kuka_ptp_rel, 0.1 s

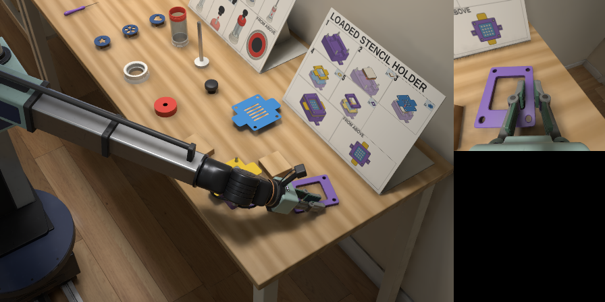R joints -36 81 177 201 48 -40 118, 785 661 799, 27 79 -55, 95 -33 0, 16. Torso joints 569. Base. Camera 1499 -34 2088, -57 35 -74, 55 84 -2

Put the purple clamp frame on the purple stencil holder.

PTP_REL {A1 0.00, A2 0.47, A3 -0.6, A4 -0.6, A5 -0.40, A6 -0.31, A7 0.53}
GRIP(0.0)
